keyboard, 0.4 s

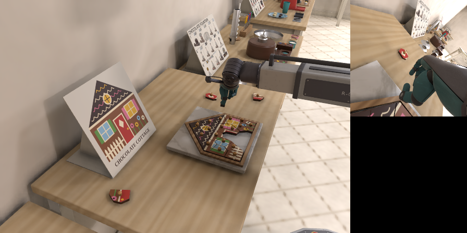R 225 662 1111, 0 100 -2, 14 2 99, 10, tips 18 27 104, 17 69 105, 6 36 86, -9 32 79, -18 32 70. Base. Camera 721, 2 55 83, 100 -4 0

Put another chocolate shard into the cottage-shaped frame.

> a18 f7 w101 q1 x1
